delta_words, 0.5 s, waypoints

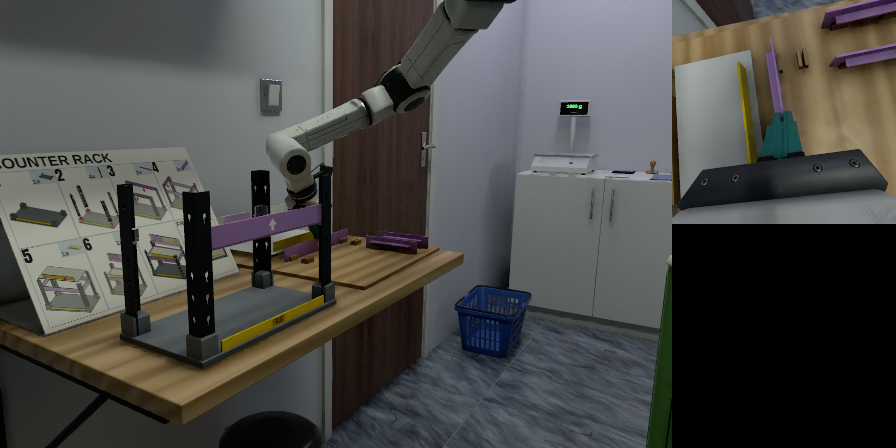R -38 267 1305, 28 85 45, 85 0 -52, 2. Base. Camera 318, 0 18 98, 100 0 0

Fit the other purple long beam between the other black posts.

R left 4 up 45 near 6 ccw 3 close 2 B500500500
